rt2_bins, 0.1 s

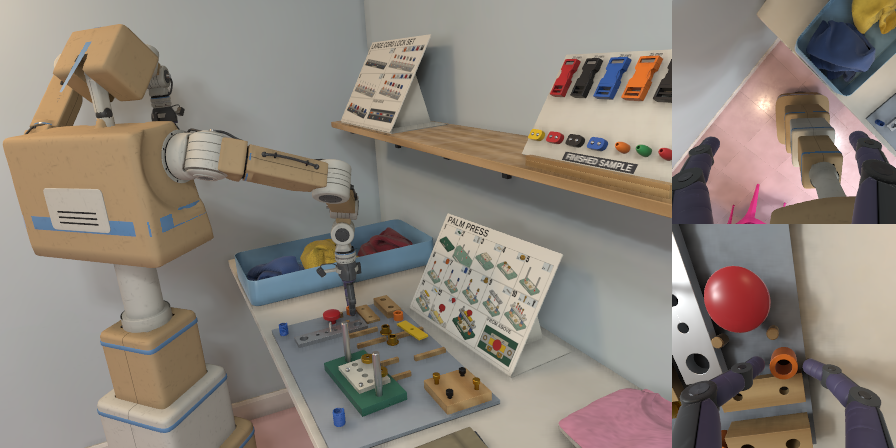R 366 -422 792, 0 0 -100, 84 54 0, 38, tips 0 -28 146, 0 27 146. L 377 159 1252, 0 0 -100, 0 -100 0, 126, tips 0 75 146, 0 -74 147. Base. Camera -887 -1043 1497, 85 43 -30, 42 -90 -10

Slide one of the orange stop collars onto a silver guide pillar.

0 128 128 128 128 128 128 189 128 132 128 128 124 128 128 128 128 128 128 128 0 128 128 128 128 128 128 128 128 128
